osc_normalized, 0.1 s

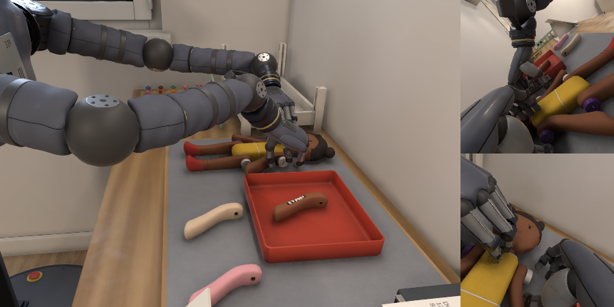R 693 17 806, -2 20 -98, 99 10 0, 25, tips 15 19 125, 15 74 125, 6 43 74, -10 40 66, -22 40 59. L 676 124 821, 8 -37 -93, -13 92 -37, 55, tips 15 -12 124, 21 -82 125, 4 -82 125, -12 -82 121, -27 -85 109. Base. Camera 551 -733 1217, 2 89 -46, 100 -1 2

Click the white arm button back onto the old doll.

[0.001, 0.009, 0.002, 0.006, 0.001, 0.007, 0.51, -0.002, 0.016, 0.001, 0.000, -0.008, 0.000, 0.000, 0.000, 0.000, 0.000, 0.000, 0.000, 0.000, 0.000, 0.000, 0.000, 0.000, 0.000, 0.000, 0.000, 0.000, -0.15, 0.000, 0.000, 0.000, 0.000, 0.000, 0.000, 0.000, 0.000, 0.000, 0.000, 0.000, 0.000, 0.000, 0.000, 0.000, 0.000, 0.000, 0.000]
